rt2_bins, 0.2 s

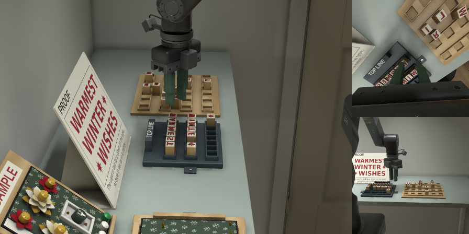R 542 -96 77, 0 1 -100, -63 -77 -1, 27. Base. Camera 501 1077 597, 3 -90 -44, -100 -4 1

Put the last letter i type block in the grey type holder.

0 138 96 125 128 129 196 193 128 128 128
